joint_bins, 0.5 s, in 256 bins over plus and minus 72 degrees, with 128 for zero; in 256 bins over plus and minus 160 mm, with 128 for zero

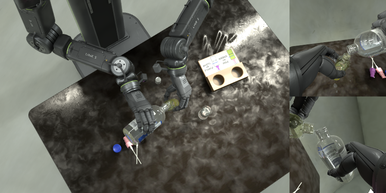R joints -4 12 -32 109 -71 -47 49, 514 -138 193, 72 -42 -56, 68 23 70, 54, tips 15 6 105, 17 72 105, 3 74 105, -11 74 102, -24 70 92. L joints 25 25 -60 106 -2 -57 95, 492 -13 135, 19 -55 -82, -97 -24 -6, 31, tips 12 -15 104, 20 -59 105, 6 -58 106, -9 -36 47, -18 -35 43. Torso joints 806. Base. Camera 662 -230 1287, -20 13 -97, 54 84 0

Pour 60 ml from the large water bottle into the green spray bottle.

126 128 133 129 140 132 137 126 128 128 128 128 128 128 128 128 128 128 128 128 128 128 128 127 129 128 126 128 129 128 50 128 128 128 128 128 128 128 128 128 128 128 128 128 128 128 128 128 128 128
